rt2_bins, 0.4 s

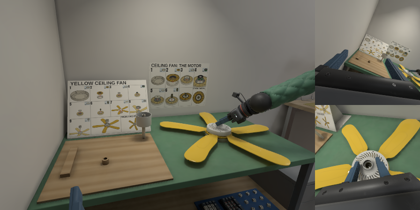R 610 -532 86, 76 7 -65, 9 -100 -1, 46. L 508 285 213, 91 -41 8, -42 -89 20, 110. Base. Camera 277 292 416, 66 -69 -29, -72 -69 3

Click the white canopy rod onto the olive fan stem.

0 145 150 163 128 128 128 148 128 128 128 128 128 128 0 128 128 128
